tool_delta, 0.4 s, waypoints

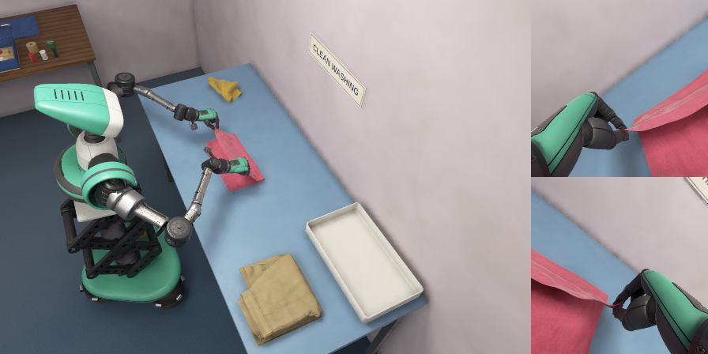R -65 1421 1190, 28 95 15, 84 -32 44, 0, tips 13 41 122, 17 49 124, 6 45 63, -10 43 56, -22 42 51. L -217 1422 1486, 29 95 15, -84 32 -44, 0, tips 15 -37 126, 17 -50 125, 6 -45 63, -10 -43 56, -22 -42 51. Base. Camera 2320, 2 77 63, 100 -2 0

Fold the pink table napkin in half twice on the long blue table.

R499484508492499500501t507528486i506471483m500499500r500500500l500500500 L501519511509500500500t505459479i507534479m500501501r500500500l500500500 B500500500
